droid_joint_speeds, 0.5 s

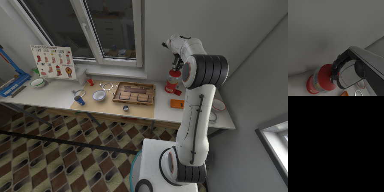R joints -4 30 77 -54 64 53, 777 -47 1058, -1 0 -100, 65 -76 0, 20, tips 22 45 177, 34 85 178, 9 87 178, -14 58 84, -31 58 76. Torso joints 529. Base. Camera 18 165 1589, 61 7 -79, 11 -99 0

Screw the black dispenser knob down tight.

[0.04, -0.07, 0.11, 0.14, -0.24, -0.18, 0.96, 0.002, 0.011, -0.008, -0.001, -0.005, -0.004, 0.000, -0.006, -0.005, -0.002, 0.004, -0.006, -0.001, 0.002, -0.006, 0.001, 0.000, 0.000, 0.000]
